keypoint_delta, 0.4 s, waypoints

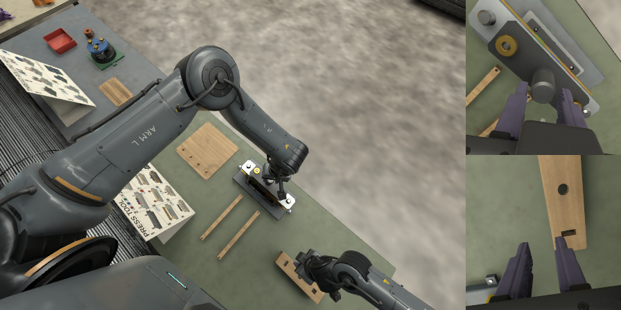R 258 808 -120, 0 100 0, -69 0 -72, 29. L 155 741 184, 0 100 0, 99 0 -14, 38. Base. Camera 940, 0 93 36, 100 0 0

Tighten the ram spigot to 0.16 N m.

R499500501502500499502500499 L443455504531499495468499504 B500500500
